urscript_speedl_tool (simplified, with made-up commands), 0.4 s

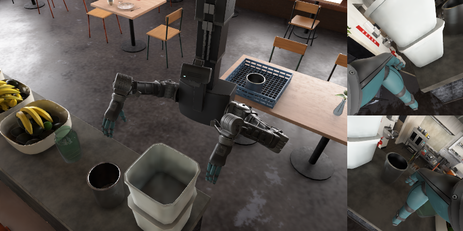R -264 927 899, 0 100 0, -48 0 -88, 96, tips 15 -12 123, 21 106 124, 4 106 125, -13 107 122. L 179 970 691, 0 100 0, 48 0 88, 96, tips 15 12 123, 21 -106 124, 4 -106 125, -13 -107 122. Base. Camera 2334, 0 69 73, 100 0 0

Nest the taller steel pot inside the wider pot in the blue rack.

right: speedl(in_tool([0.000, 0.000, 0.000, 0.00, 0.00, 0.00]), a=5)
right: rq_move(0)
right: set_thumb([0.000, 0.000, 0.000])
right: set_index([0.000, 0.000, 0.000])
right: set_middle([0.000, 0.000, 0.000])
right: set_ring([0.000, 0.000, 0.000])
left: speedl(in_tool([0.000, 0.000, 0.000, 0.00, 0.00, 0.00]), a=5)
left: rq_move(0)
left: set_thumb([0.000, 0.000, 0.000])
left: set_index([0.000, 0.000, 0.000])
left: set_middle([0.000, 0.000, 0.000])
left: set_ring([0.000, 0.000, 0.000])
set_base([0.025, -0.002, 0.018])
